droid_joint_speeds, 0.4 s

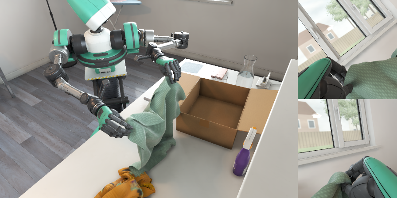R joints 90 5 -75 46 -153 11 -87, 784 117 308, 42 78 -47, 85 -15 51, 0, tips 17 44 122, 22 58 126, 4 57 125, -12 51 122, -27 53 109. L joints 49 82 -31 135 17 -73 75, 544 340 326, 63 24 -74, -69 -25 -67, 0, tips 16 -44 122, 23 -56 125, 4 -55 124, -12 -51 122, -27 -53 109. Torso joints 210. Camera 1343 129 852, -79 10 -60, 16 99 -5

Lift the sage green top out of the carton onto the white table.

[-0.26, 0.45, -0.03, 0.42, 0.47, -0.28, -0.62, 1.00, 0.000, 0.000, 0.000, 0.000, 0.000, 0.000, 0.000, 0.000, 0.000, 0.000, 0.000, 0.000, 0.000, 0.000, 0.000, -0.10, -0.67, -0.44, 0.17, -0.85, -0.57, 0.00, 1.00, 0.000, 0.000, 0.000, 0.000, 0.000, 0.000, 0.000, 0.000, 0.000, 0.000, 0.000, 0.000, 0.000, 0.000, 0.000, 0.001]
